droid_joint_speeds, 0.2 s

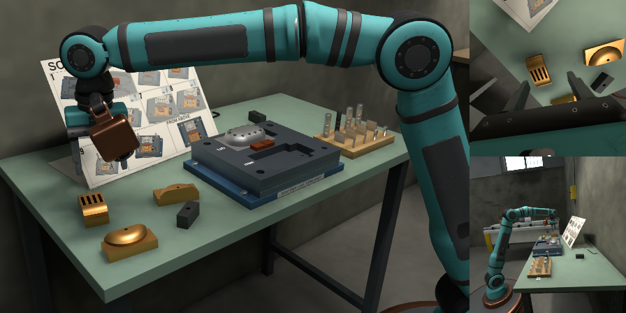R joints -40 20 77 0 82 -114, 673 517 926, 0 -1 -100, -44 -90 0, 75. Camera -72 929 1332, 62 -66 -42, -72 -69 3

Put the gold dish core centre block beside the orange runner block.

[-0.04, 0.09, 0.05, 0.04, -0.13, -0.17, 0.32]
